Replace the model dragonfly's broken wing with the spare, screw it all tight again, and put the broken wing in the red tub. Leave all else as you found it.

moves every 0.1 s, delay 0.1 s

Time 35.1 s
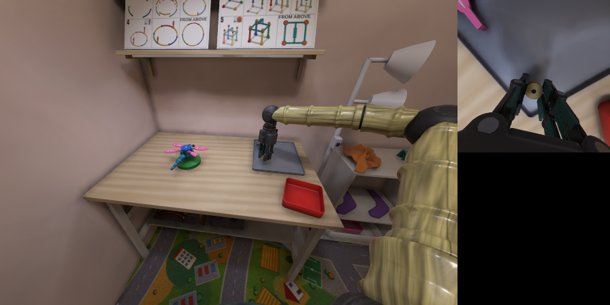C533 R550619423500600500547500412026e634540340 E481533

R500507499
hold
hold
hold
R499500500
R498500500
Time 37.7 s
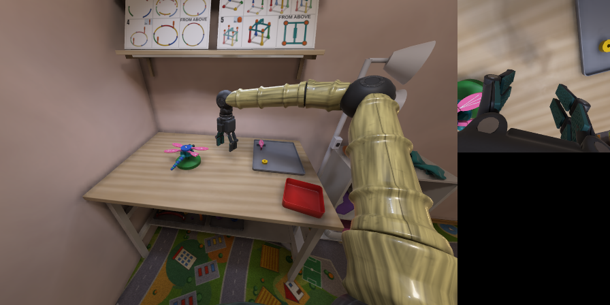C533 R494600426501600500575499434077e593525360 E481533

R451491502500490501500e459497511
R451491502500490501500e458498510
R450491501501491500500e457500508
R450492501501492500500e456501507
R451494501500492501500e456502506
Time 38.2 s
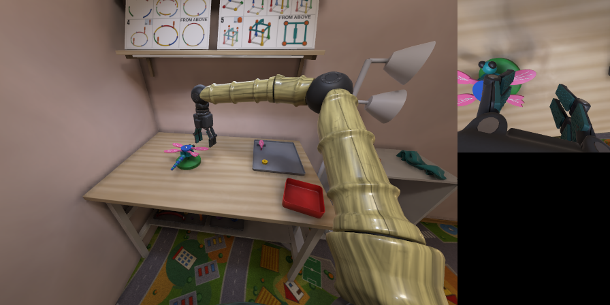C533 R467595428501600500587499450078e569524367 E481533

R452495502500493501500e456503505
R459498501501495500500e462504503
R471502501501497500500
R484504500501498501500
R494503500
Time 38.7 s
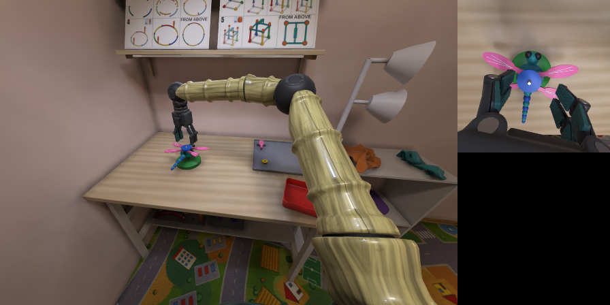C533 R444593429501600500592499460077e547525369 E481533

R498500500
hold
hold
R501500500
hold
